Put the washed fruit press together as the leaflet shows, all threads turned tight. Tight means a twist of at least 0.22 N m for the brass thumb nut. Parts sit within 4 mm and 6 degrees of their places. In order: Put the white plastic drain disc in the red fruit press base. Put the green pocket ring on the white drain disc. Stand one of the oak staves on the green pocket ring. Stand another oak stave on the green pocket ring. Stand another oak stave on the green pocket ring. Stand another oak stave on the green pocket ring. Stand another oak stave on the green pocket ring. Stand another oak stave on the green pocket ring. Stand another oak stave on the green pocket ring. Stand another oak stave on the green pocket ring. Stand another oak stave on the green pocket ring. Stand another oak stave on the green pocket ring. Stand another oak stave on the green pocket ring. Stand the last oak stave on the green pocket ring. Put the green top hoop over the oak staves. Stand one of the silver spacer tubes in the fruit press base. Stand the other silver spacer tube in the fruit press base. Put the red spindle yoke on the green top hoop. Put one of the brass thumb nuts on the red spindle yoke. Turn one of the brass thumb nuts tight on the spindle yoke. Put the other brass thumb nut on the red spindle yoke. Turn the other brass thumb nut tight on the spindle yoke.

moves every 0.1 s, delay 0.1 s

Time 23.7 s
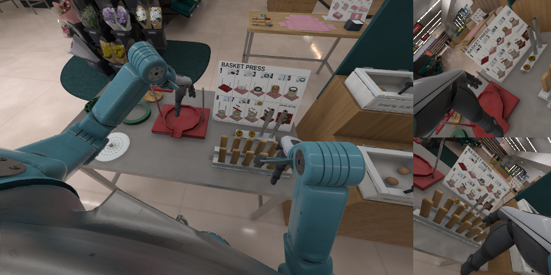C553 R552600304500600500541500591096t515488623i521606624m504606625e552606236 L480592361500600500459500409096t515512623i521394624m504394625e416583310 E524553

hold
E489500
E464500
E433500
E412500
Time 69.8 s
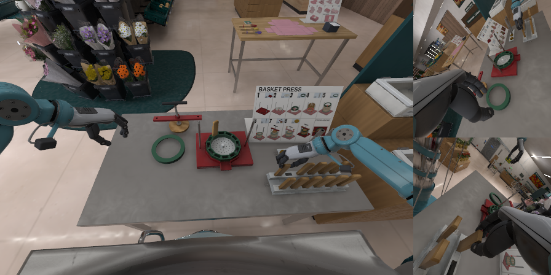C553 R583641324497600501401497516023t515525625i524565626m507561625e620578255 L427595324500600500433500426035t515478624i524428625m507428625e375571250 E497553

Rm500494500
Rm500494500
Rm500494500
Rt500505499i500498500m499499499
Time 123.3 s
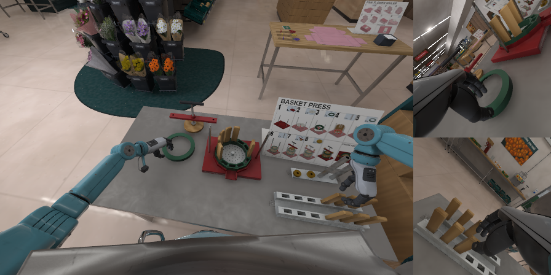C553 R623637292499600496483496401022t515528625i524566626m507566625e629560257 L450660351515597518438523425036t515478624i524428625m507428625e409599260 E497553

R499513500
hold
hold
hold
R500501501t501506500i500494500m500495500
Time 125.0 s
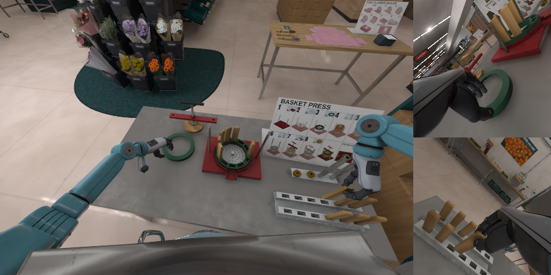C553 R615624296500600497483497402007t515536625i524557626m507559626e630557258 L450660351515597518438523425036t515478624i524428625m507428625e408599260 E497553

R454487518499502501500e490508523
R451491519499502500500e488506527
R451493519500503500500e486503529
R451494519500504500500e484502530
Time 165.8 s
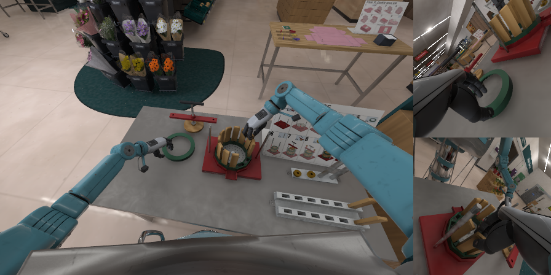C553 R550634356496600500407496463007t515534624i525556626m506557625e581568302 L450659351515597518438523425036t515478624i524428625m507428625e408599260 E497553

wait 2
R500500500t501511497i498494498m500495498
R500499500t500504499i499498499m500498499
Rt500499500i500501500m500501500
R500499500t500499500
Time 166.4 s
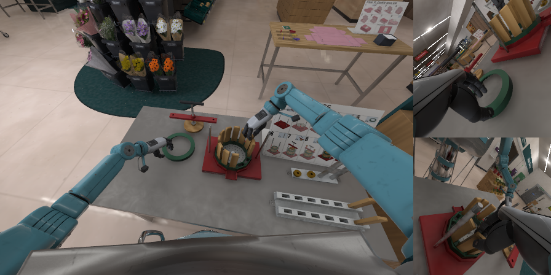C553 R550634356496600500407497463010t515533625i524557626m506558626e581568302 L450659351515597518438523425036t515478624i524428625m507428625e408599260 E497553

Rt500498500i500502500m500502500
R500497500t500498500i500502500m500503500
R500488500t500495500i500507500m500506500
R501476500i500507500m500506500
R503462498t500498500
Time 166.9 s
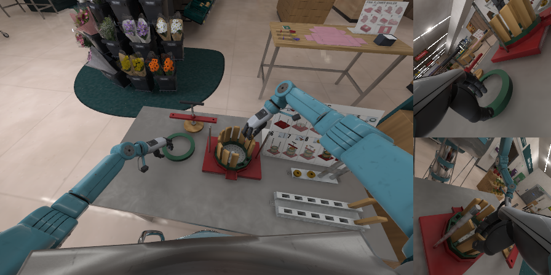C553 R550631356497600500407497463017t515529625i524561626m506562626e585567301 L450659351515597518438523425036t515478624i524428625m507428625e408599259 E497553

R507452495500499500500t500501500i500501500m500501500
R516451490499497500500t501500500i500501500m500501500e529482493
R525456484498496500500e531482490
R534465478498495500500t500499500
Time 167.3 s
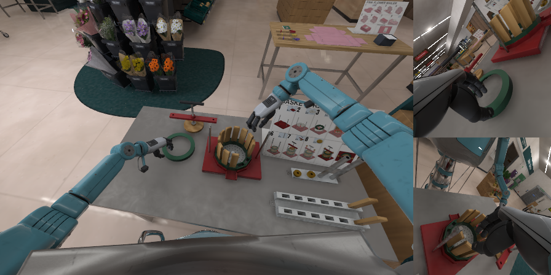C553 R555612353497600500408497461021t515529625i524565626m506565626e597561298 L450659351515597518438523425036t515478624i524428625m507428625e408599260 E497553

R540474474498494500500
R543483472498493499500
R545490471498493499500
R546496470497491499500
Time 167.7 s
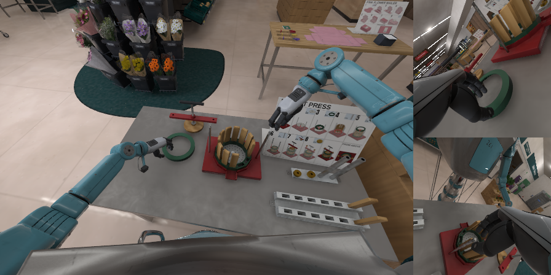C553 R572601342498600498412497453022t515528625i524566626m506565626e610558289 L450659351515597518438523425036t515478624i524428625m507428625e408599260 E497553

R547499470497490499500
R546505470497489499500
R545510470497488498500e517493481
R543515470496487497500e515490483
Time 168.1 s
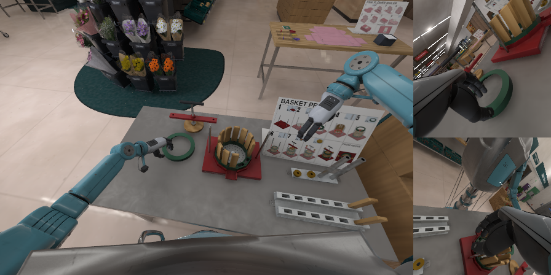C553 R592602329500600494420497441023t515528625i524566626m506565626e619555280 L450659351515597518438523425036t515478624i524428625m507428625e408599260 E497553

R542518471497486497500e513492485
R542520471497485497500e511496485
R542521471497485497500
R542521471497485496500
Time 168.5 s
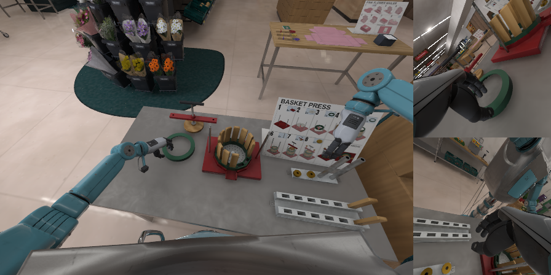C553 R610610316506599490434497425023t515528625i524566626m506565626e624553273 L450660351515597518438523425036t515478624i524428625m507428625e409599260 E497553

R541522471497485496500
R540522470498485496500
R540523470498484496500
R540523470498483496500
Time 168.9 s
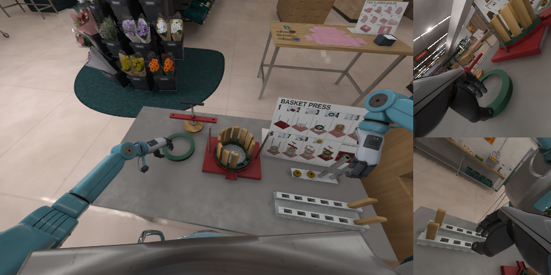C553 R628619304513598489451497413023t515528625i524566626m506565626e628553266 L450660351515597518438523425036t515478624i524428625m507428625e409599260 E497553

R539523470498483496500
R536524472499484495500
R531524476499485495500
R520523484499488497500
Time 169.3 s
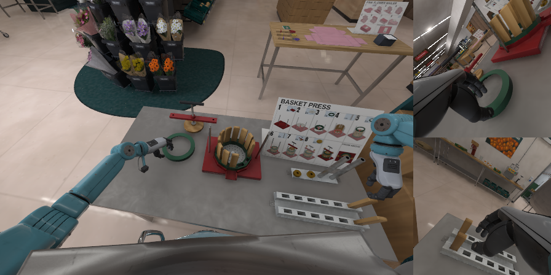C553 R644630291522597490473496404023t515528625i524566626m506565626e630553260 L450660351515597518438523425036t515478624i524428625m507428625e408599260 E497553

R510522492500492498500
R503521497
R500519500
R500512500
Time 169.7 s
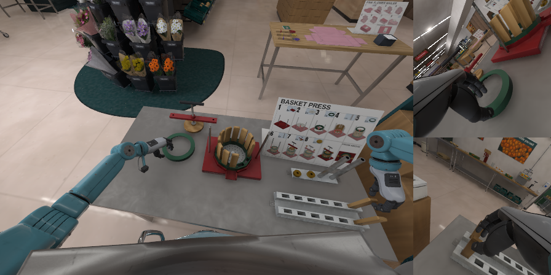C553 R648639288525597492483496402023t515528625i524566626m506565626e629556261 L450660351515597518438523425036t515478624i524428625m507428625e409599260 E497553

hold
R500500500
hold
hold
R499502501t500506500i499493500m500494500
